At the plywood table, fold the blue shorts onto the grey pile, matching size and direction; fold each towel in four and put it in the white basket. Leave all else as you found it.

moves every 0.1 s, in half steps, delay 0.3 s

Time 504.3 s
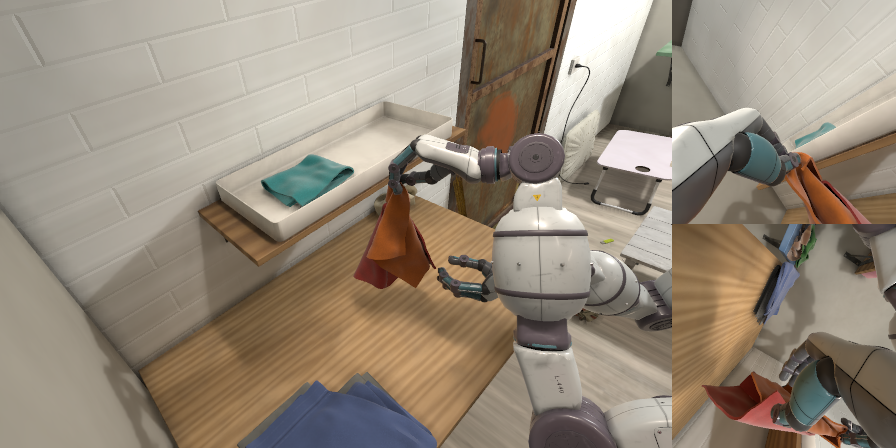C538 R548670408421506560439500420041t521527653i530588654m506588654e694731416 L521610413436574522568567469000t545439648i528430655m507443649e573669312

R482500518e488488541
R484502516e490488541
R484500516e490486541
R484500514e490486537
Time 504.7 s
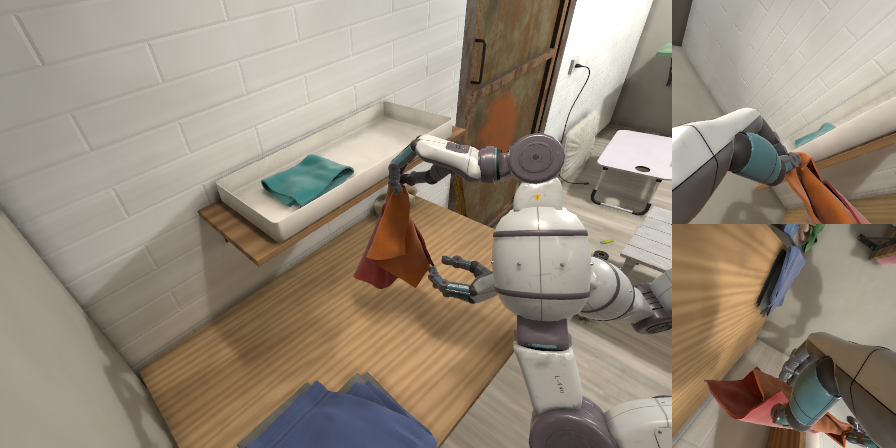C538 R544670410425505565434500424041t521527653i530588654m506588654e690729417 L521610414436574522568567469000t545439648i528430655m507443649e573669312

Re493490525
R496500504
hold
hold
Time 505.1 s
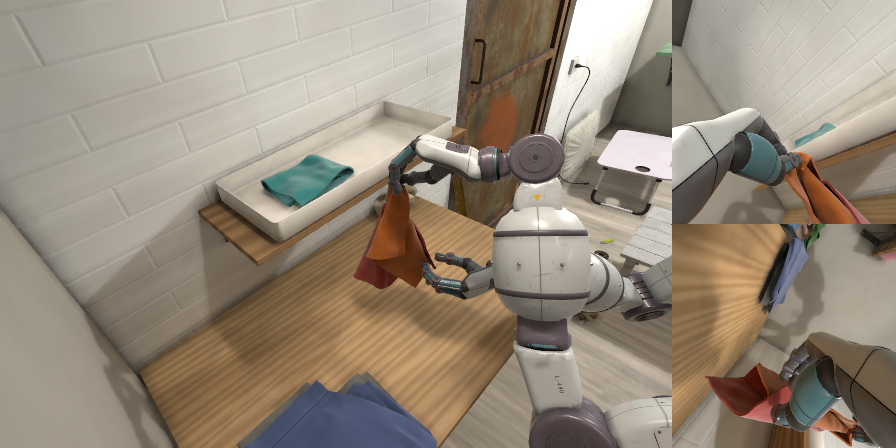C538 R540670413425505565434500424041t521527653i530588654m506588654e687727424 L521610414436574522568567469000t545439648i528430655m507443649e573669312

hold
hold
hold
hold
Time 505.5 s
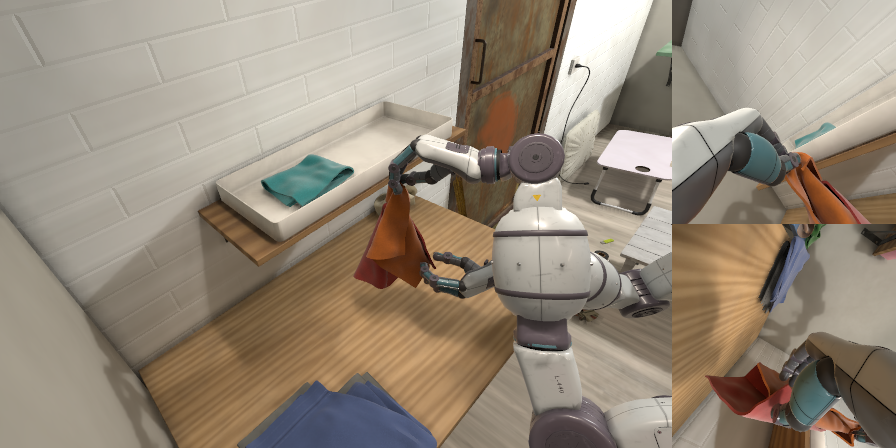C538 R540670414424505565435500424041t521527653i530588654m506588654e687726426 L521610413436574522568567469000t545439648i528430655m507443649e573669312

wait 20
R500500498t500503500i500497500m500497500
Rt500507500i500494500m500494500
R498500498t500510500i500491500m500491500
Rt500505500i500495500m500496500
R498500498t500504500i500495500m500495500
